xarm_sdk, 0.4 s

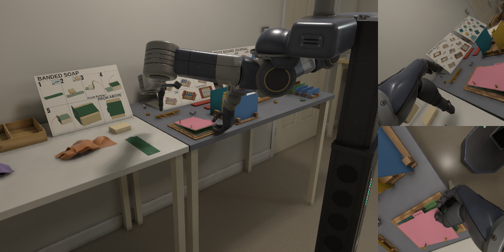R 500 -142 43, 87 -1 -50, -49 -13 -86, 13, tips 15 33 124, 21 61 125, 4 61 126, -12 61 121, -27 63 109. L 644 62 194, 30 -43 -85, -48 70 -53, 96, tips 15 12 123, 21 -106 124, 4 -106 125, -13 -107 122, -28 -104 102. Base. Camera -256 995 583, 58 -72 -38, -78 -62 -2
right.set_servo_cartesian([499.6, -141.6, 43.4, -120.0, -7.0, -86.9])
right.set_gripper_position(111)
right.move_thumb(15.4, 33.1, 124.2)
right.move_index(20.7, 60.7, 125.4)
right.move_middle(3.7, 60.6, 125.5)
right.move_ring(-12.3, 61.5, 121.1)
right.move_little(-27.3, 62.7, 109.2)
left.set_servo_cartesian([643.7, 61.7, 193.8, -148.1, 0.0, -145.4])
left.set_gripper_position(850)
left.move_thumb(15.0, 12.0, 123.1)
left.move_index(21.1, -105.7, 124.2)
left.move_middle(4.0, -106.2, 125.3)
left.move_ring(-12.5, -106.9, 121.6)
left.move_little(-28.1, -104.4, 102.2)
base.move(0.0, 0.0, 0.0)

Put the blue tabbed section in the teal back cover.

right.set_servo_cartesian([480.4, -141.7, 47.8, -120.1, -7.0, -86.9])
right.set_gripper_position(112)
right.move_thumb(14.9, 32.7, 124.4)
right.move_index(20.7, 60.8, 125.5)
right.move_ring(-12.3, 62.1, 121.8)
right.move_little(-27.2, 62.4, 109.4)
left.set_servo_cartesian([644.2, 61.5, 193.5, -148.2, 0.0, -145.4])
base.move(0.0, -0.1, 0.0)
